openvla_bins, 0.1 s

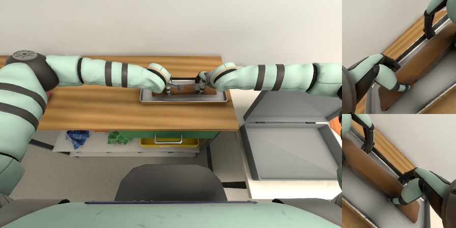R 126 -120 610, -14 45 88, -7 -89 44, 38, tips 14 14 105, 18 65 106, 4 65 106. L -8 -118 609, 14 44 89, -4 90 -44, 39, tips 13 -11 105, 17 -62 105, 3 -62 106. Base. Head 0 55. Camera 1354, 0 -47 -88

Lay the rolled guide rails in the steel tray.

128 128 128 128 128 128 77 127 117 131 128 136 129 128 132 129 128 128 128 128 128 128 79 127 138 131 128 120 130 128 122 129 128 128 128 128 128
